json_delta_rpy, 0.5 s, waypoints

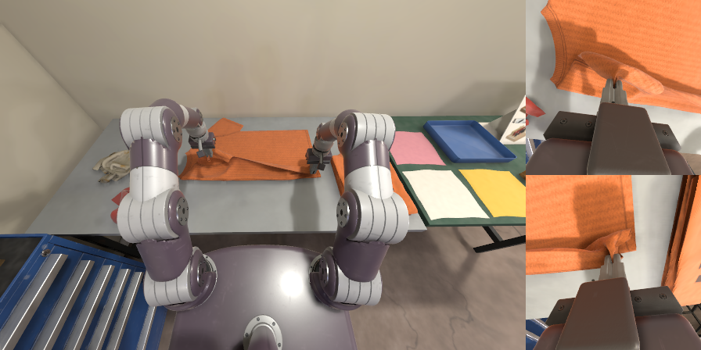R 506 -233 858, -1 0 -100, 2 -100 0, 4. L 562 244 911, 17 0 -98, 2 -100 0, 4. Base. Head 0 54. Camera 16 0 1505, 58 0 -81, 0 -100 0

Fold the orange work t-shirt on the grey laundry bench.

{"right": {"position": {"x": 19.7, "y": 0.2, "z": -21.7}, "rotation": {"roll": 0.0, "pitch": -0.2, "yaw": 0.0}, "grip": 0.01}, "left": {"position": {"x": 45.7, "y": 2.1, "z": -54.6}, "rotation": {"roll": 0.4, "pitch": -2.0, "yaw": 0.0}, "grip": 0.00}}
